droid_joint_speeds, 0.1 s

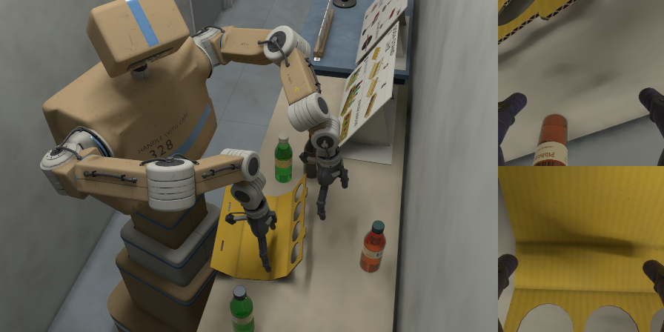R joints 110 -1 -118 94 -57 4 71, 414 -46 830, 19 8 -98, -42 91 0, 116, tips 0 -67 146, 0 66 146. L joints 116 -4 -125 63 -66 28 64, 513 121 905, 14 5 -99, 6 100 6, 105, tips 0 62 147, 0 -59 148. Torso joints 429. Base. Camera 811 -699 1916, -40 58 -72, 85 53 -5

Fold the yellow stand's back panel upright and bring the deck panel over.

[-0.03, 0.23, -0.14, 1.48, -0.01, -1.51, 1.00, 0.08, 0.000, 0.000, 0.000, 0.000, 0.000, 0.000, -0.15, 0.03, -0.04, -0.11, 0.02, 0.15, -0.07, 0.17, 0.000, -0.010, 0.001, 0.000, 0.000, 0.000, 0.010, 0.000, 0.000, 0.00]
